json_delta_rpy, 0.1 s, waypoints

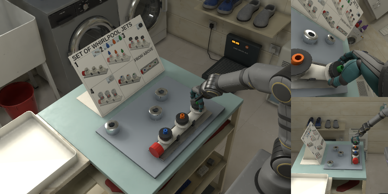R 462 -100 941, -1 0 -100, 86 -52 -1, 56, tips 12 5 105, 18 73 106, 3 74 105. Base. Camera -15 642 1849, 51 -49 -70, -73 -68 -6

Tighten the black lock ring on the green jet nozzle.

{"arm": {"position": {"x": 0.6, "y": -1.8, "z": 0.7}, "rotation": {"roll": -0.1, "pitch": -0.4, "yaw": 13.7}, "thumb": {"thumb_x": -0.1, "thumb_y": -0.4, "thumb_z": 0.0}, "index": {"index_x": 0.0, "index_y": -0.6, "index_z": 0.0}, "middle": {"middle_x": 0.0, "middle_y": -0.7, "middle_z": 0.0}}, "base": {"forward": -0.4, "left": -0.7, "turn_left": 0.1}}
